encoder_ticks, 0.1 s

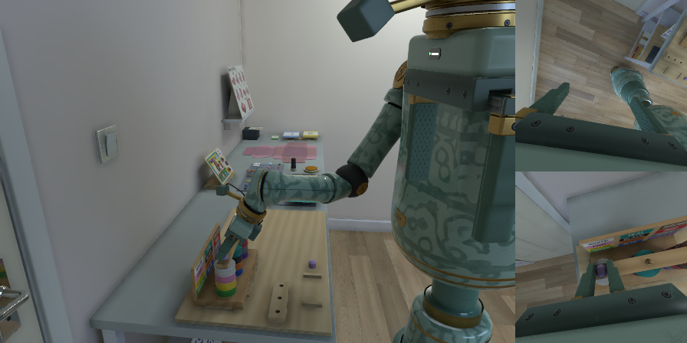R joints 31 -3 -36 81 21 -99 74, 549 -53 148, 54 -8 -84, -13 -99 0, 21. L joints 17 138 -16 115 162 -91 32, 292 450 500, 0 0 -100, 0 -100 0, 110. Torso joints 451. Base. Camera 441 725 611, 2 -95 -31, -100 -1 -3
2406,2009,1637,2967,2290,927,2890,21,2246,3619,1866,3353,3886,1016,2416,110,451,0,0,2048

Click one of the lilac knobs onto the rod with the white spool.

2403,2013,1631,2956,2284,945,2890,11,2246,3619,1866,3353,3886,1016,2416,110,451,0,0,2048
